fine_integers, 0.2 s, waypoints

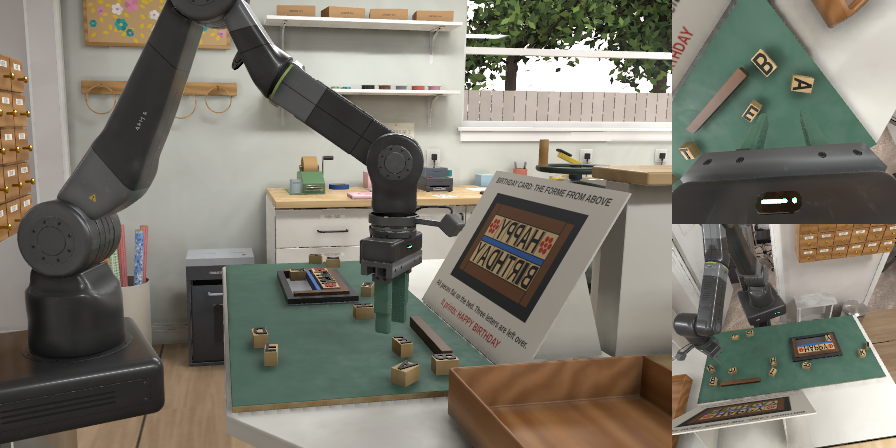R 446 -333 82, 0 0 -100, -83 -56 0, 46. Camera -27 -1054 355, 46 87 -16, 88 -47 0
44559,-33281,8236,-27709,14746,69,4611

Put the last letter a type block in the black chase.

43932,-37129,7437,-26449,17026,18,4611
